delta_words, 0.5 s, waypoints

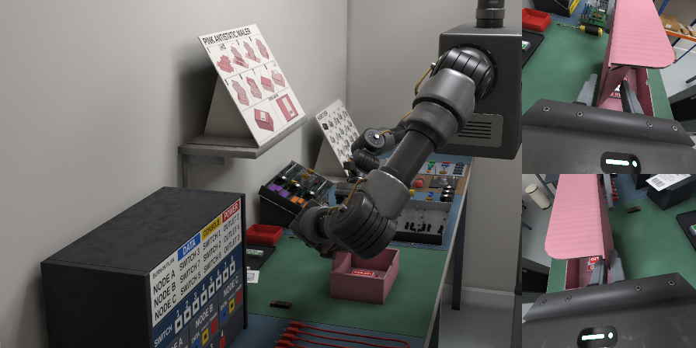R 234 668 1913, -27 57 -78, -95 0 32, 7. L 190 681 1770, 32 47 82, 93 0 -36, 41. Base. Camera 814, 0 27 96, 100 1 0

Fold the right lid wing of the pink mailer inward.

R right 0 tipaway 0 open 1 L left 10 up 30 near 70 tipaway 0 open 24 B500500500
